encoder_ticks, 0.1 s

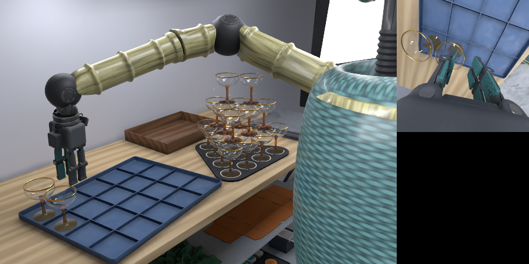R joints 112 -5 72 78 -69 -75 -22, 722 306 172, 10 0 -100, -98 -16 -10, 36. Torso joints 565. Camera -215 770 631, 66 -67 -34, -72 -69 -3
3327,1993,2863,2932,1265,1195,1799,36,565

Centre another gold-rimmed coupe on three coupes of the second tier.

3316,1974,2853,2914,1259,1211,1800,36,565
